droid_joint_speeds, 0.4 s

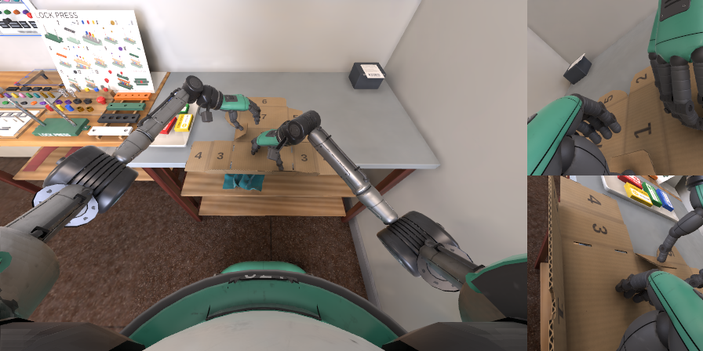R joints 33 18 -38 97 38 -72 -12, 492 -13 818, -1 -3 -100, 62 79 -3, 96, tips 15 -12 123, 21 106 124, 4 106 124, -13 107 122, -28 104 102. L joints 59 20 -47 52 94 -59 -68, 629 56 854, 12 -27 -96, -27 92 -29, 47, tips 15 -16 124, 21 -77 125, 4 -78 126, -12 -78 122, -27 -80 109. Torso joints 266. Base. Head 0 52. Camera 114 0 1306, 54 0 -84, 0 -100 0

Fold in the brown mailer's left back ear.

[0.00, 0.00, 0.00, -0.01, 0.00, 0.00, 0.00, 0.00, 0.000, 0.000, 0.000, 0.000, 0.000, 0.000, -0.001, 0.004, 0.004, 0.000, 0.000, 0.000, 0.000, 0.000, 0.000, 0.07, -0.18, -0.11, -0.21, -0.13, -0.01, -0.13, 0.52, 0.000, 0.000, 0.000, 0.000, 0.000, 0.000, 0.000, 0.000, 0.000, 0.000, 0.000, 0.000, 0.000, 0.000, 0.000, 0.000, 0.000, 0.000, 0.000, 0.00, 0.00]
